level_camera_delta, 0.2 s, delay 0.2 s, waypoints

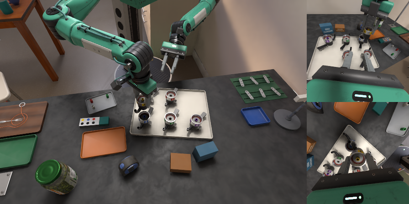R -42 520 415, 1 100 2, -73 -1 68, 49. L 64 508 574, -31 48 -82, -94 0 35, 34. Camera 655, 0 79 61, 100 0 0

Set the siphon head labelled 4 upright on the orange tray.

R420500430498521501490 L499500500500501500500
